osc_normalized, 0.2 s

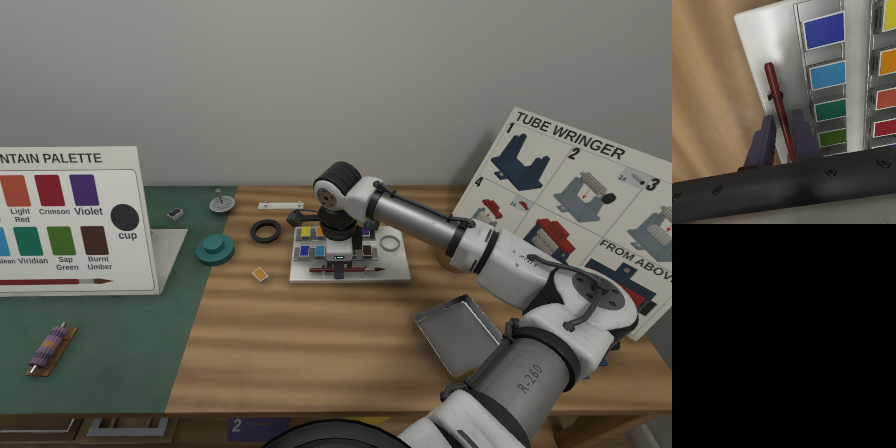R 685 -6 30, 1 -1 -100, 100 2 1, 21. Base. Head 0 45. Camera 251 0 595, 71 0 -71, 0 -100 0

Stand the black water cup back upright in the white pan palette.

[0.000, 0.000, 0.037, 0.000, 0.000, 0.000, 0.63, 0.000, 0.000, 0.000, 0.000, 0.000]
